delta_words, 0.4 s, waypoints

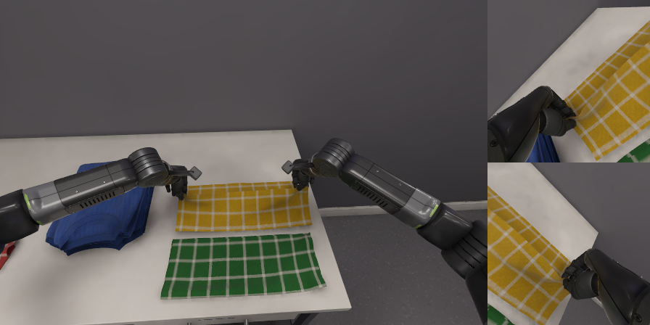R 177 561 453, 2 99 -10, -19 11 98, 0, tips 15 44 122, 21 55 126, 4 53 124, -13 49 122, -28 50 109. L -194 569 431, -1 99 -11, -8 -11 -99, 0, tips 14 -37 125, 20 -52 126, 4 -49 127, -12 -47 122, -27 -49 109. Base. Head -3 45. Camera 1485, 0 71 71, 100 0 0

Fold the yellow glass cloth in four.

R left 1 down 21 away 27 tipnear 3 tipright 1t502510496i499489495m500498499r500500500l500500500 L left 1 down 20 away 24 tipnear 3t503477491i499512496m500507496r500499500l500500500 B500500500
